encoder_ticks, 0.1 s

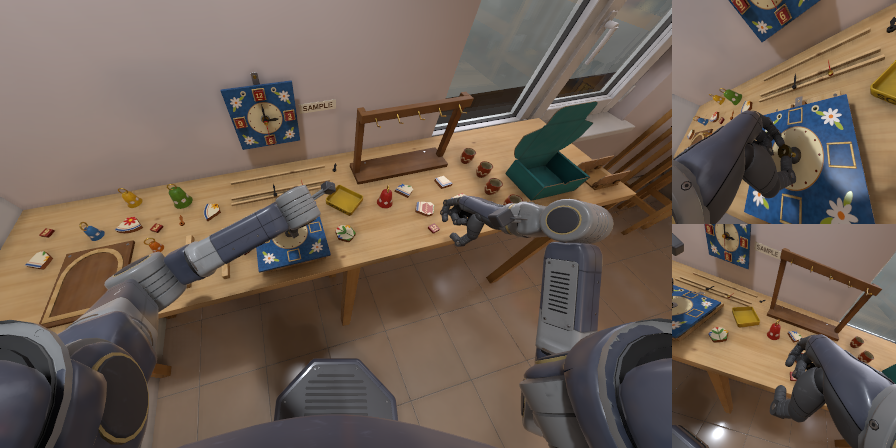R joints 81 30 -59 112 58 -87 -3, 435 -267 991, -1 34 -94, 98 17 6, 19, tips 17 23 107, 17 71 107, 6 43 74, -9 40 66, -21 39 59. L joints 28 50 -83 96 14 -106 96, 490 134 909, -2 -1 -100, -73 -68 2, 7, tips 17 -31 106, 18 -62 107, 6 -44 65, -10 -42 57, -22 -42 52. Torso joints 637. Base. Head 0 55. Camera 105 -1 1487, 57 0 -82, 0 -100 0
2969,2394,1375,3317,2707,1056,2015,19,17,23,107,17,71,107,6,43,74,-9,40,66,-21,39,59,2372,2612,1104,3135,2207,844,3141,7,17,-31,106,18,-62,107,6,-44,65,-10,-42,57,-22,-42,52,637,0,0,2048,2046,2673

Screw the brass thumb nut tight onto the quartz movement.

2969,2393,1375,3318,2707,1056,2015,19,17,23,107,17,71,108,6,43,74,-9,40,66,-21,39,59,2374,2605,1097,3130,2200,852,3143,0,17,-33,105,19,-57,106,6,-44,65,-11,-42,57,-22,-42,52,637,0,0,2048,2046,2673
